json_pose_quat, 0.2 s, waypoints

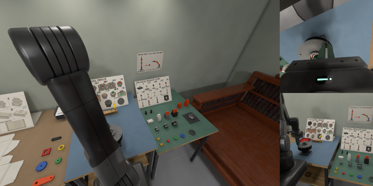R 344 64 120, 0 0 -100, 26 96 0, 7. Base. Camera -87 -28 740, 77 -27 -58, -33 -94 0
{"arm": {"position": [0.344, 0.064, 0.120], "rotation": [0.002, 0.132, 0.991, 0.001], "gripper": 0.007}, "base": [0.000, 0.000, 0.000]}

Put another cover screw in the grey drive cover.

{"arm": {"position": [0.343, 0.063, 0.119], "gripper": 0.022}}
